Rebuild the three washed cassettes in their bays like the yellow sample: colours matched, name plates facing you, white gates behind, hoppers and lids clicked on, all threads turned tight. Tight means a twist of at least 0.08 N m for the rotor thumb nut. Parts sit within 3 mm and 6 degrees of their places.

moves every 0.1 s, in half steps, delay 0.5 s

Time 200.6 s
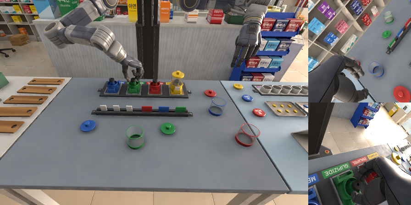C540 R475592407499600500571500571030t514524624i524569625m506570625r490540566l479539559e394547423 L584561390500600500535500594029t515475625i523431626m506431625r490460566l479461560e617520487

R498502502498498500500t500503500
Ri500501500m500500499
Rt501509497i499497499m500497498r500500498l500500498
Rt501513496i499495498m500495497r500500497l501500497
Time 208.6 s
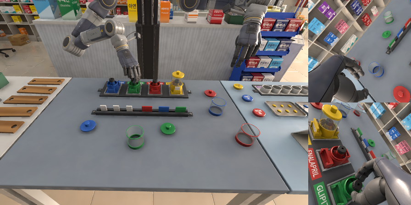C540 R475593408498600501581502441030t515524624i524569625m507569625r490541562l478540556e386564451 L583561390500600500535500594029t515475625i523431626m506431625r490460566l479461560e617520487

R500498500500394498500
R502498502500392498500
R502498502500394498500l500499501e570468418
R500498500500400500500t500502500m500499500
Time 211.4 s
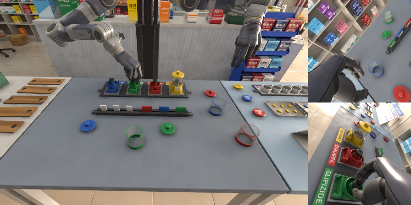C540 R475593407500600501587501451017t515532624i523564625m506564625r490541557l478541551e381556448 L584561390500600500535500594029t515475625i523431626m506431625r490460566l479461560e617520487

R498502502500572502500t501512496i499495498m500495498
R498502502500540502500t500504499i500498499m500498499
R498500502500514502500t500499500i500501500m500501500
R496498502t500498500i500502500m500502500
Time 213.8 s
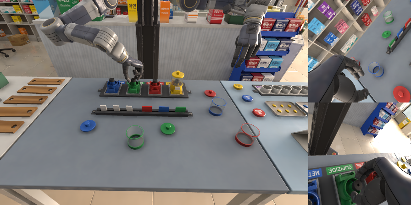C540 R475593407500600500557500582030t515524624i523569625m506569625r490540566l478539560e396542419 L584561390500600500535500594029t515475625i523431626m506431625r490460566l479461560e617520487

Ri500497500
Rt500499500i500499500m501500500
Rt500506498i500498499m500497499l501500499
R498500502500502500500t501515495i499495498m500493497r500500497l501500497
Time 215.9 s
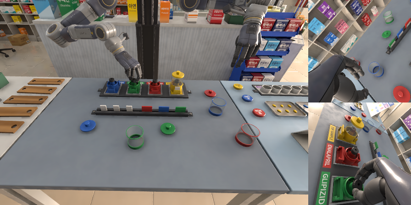C540 R475593408500600501577500436017t515532624i523563624m506563624r490541557l479541552e384561450 L584561390500600500535500594029t515475625i523431626m506431625r490460566l479461560e617520487

R498502504500528502500
hold
hold
Rt501510497i499496499m500495498
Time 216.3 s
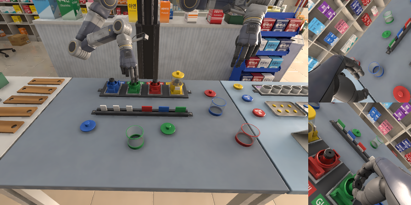C540 R476593407502600500511500401017t515532624i523563624m506563625r490543556l478542551e405578450 L584561390500600500535500594029t515475625i523431626m506431625r490460566l479461560e617520487

R498498502t500501500i500499500m500499500
R498496502t500499500i500501500m500501500
R498496502500494500500t500498500i500503500m500503500
R498498502500468500500t500497500i500504500m500504500
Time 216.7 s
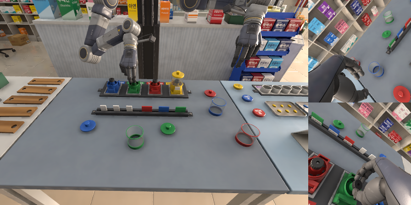C540 R475593407501600500492500400017t515532624i523563625m506563625r490543556l478542551e410580449 L584561390500600500535500594029t515475625i523431626m506431625r490460566l479461560e617520487

R498498502500436500500e424462508
R496500502500414500500i500501500
R496500504500400500500t500497500m500501500r500500503l500498504
R496500504500396500500i500501500m500501500r500499504l500499503
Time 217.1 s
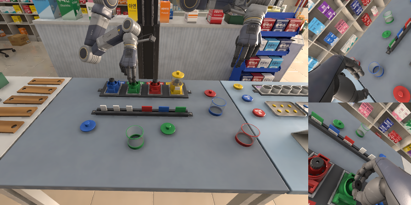C540 R475593407500600500494500400021t514529624i523565625m506565625r490543556l478542551e410580449 L584561390499600500535500594029t515475625i523431626m506431625r490460566l479461560e617520487

R498500502502398498500r500498507l501498506
R498498500502400498500
R498496498500404498500t501499500r500501503l501499504
R500496498500404496500i500501500r500500502
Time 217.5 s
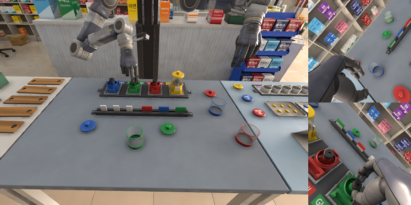C540 R475593407499600500543500410026t514527624i523568625m506568625r490543556l478542551e390568451 L584561390499600500535500594029t515475625i523431626m506431625r490460566l479461560e617520487

R502496498500400496500r500500502
R500498500500396498500m501501500l500500501
R500498500500394498500r500499501
R502498500500394498500
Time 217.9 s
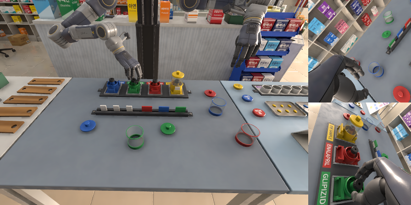C540 R475593408498600501594502466029t514525624i524569625m506569625r490541563l479539557e379549443 L584561390500600500535500594029t515475625i523431626m506431625r490460566l479461560e617520487

R502500502500394500500i500501500m500499500e574474422
R500500502500406500500t500501500
R498498502500422500500t501508499i500497500m499496499r500500499l500500499
R498500502498450500500t500504500m500495500r500500501l500500501
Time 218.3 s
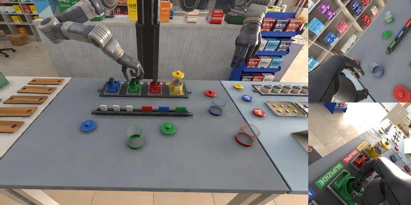C540 R475593407499600500591500541030t515524624i524570625m506570625r490541565l479539559e387544428 L583561390500600500535500594029t515475625i523431626m506431625r490460566l479461560e617520487

R498502502498480500500r500500501
R498502502500496500500t499496501i500497501m500497501l500500501
Ri500497500
Rt500499500i500499500m500499500
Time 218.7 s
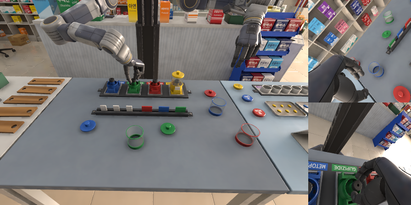C540 R475593407500600501539499592030t515525624i524570625m506569625r490540566l479539559e402540414 L584561390500600500535500594029t515475625i523431626m506431625r490460566l479461560e617520488

Rt501510498i500497499m500495498r500500499l501500499
Rt501518495i499494498m500492496r500500497l501500497
R498500502500520500500t502521494i499491498m499490496e482496508
R496500502500552500500t501515496i499494498m499492497r500500497l501500497
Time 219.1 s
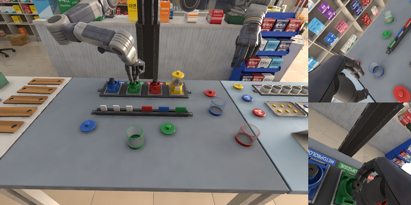C540 R475593407500600500523500597024t515527624i524566626m506564626r490540566l478539560e405539412 L584561390500600500535500594029t515475625i523431626m506431625r490460566l479461560e617520488

R496502504500578500500t501515496i499494498m500491497r500500497l501500497
R496502504498596500500t501516495i499493498r500500497e428528566
R496502504498604500500t502517494r500500497l500500498
R498502504500606500500t502518494m499490496r500500497l500500498e434522580
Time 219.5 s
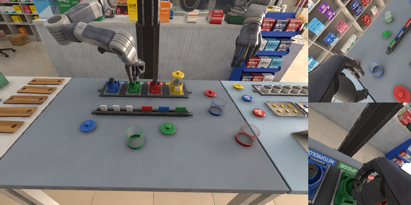C540 R475593407500600500529500596017t515531623i523563625m506563625r490540564l479539558e403539413 L584561390499600500535500594029t515475625i523431626m506431625r490460566l479461560e617520488

R498502504500602500500t502517495m499491496l500500498
R498502504500596498500t502516495i499494498r500501498l500501498
R498502504500592500500t502514496m500492497
R498504504500592500500i499495498r499501498
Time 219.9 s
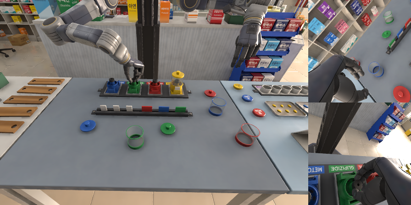C540 R475593407499600500578501563017t515531624i523563624m507562625r490540561l480539555e388545427 L584561390499600500535500594029t515475625i523431626m506431625r490460566l479461560e617520488

R500504504500592500500r499501499l500501499
R500502504500594502500t502515496
R500502504498600502500t502517494i499493498m500491496r500502499l500501499
R500502502498604502500m500490496l500501499
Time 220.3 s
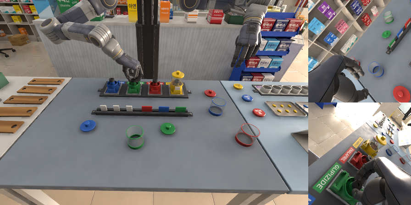C540 R475593407500600501600500492017t515531624i524563625m506562625r491540558l479540552e379548442 L584561390500600500535500594029t515475625i523431626m506431625r490460566l479461560e617520487

R500502502500604500500
R500502502500592500500
R498502502500574502500t502514496i499494499m499492497
R498500504500542504500t501505499i500498500m500497499
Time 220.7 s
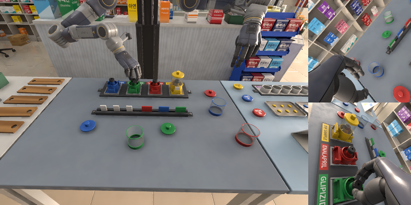C540 R475593407500600501570501428017t515531624i523563624m506563625r490541557l478541551e385562449 L583561390500600500535500594029t515475625i523431626m506431625r490460566l479461560e617520487

R498498504500514504500t500499500i500501500m500501500
Rt500498500i500502500m500502500
R498498502500496500500t500497500i500503500m500503500
R496496502500470500500t500497500i500504500m500503500
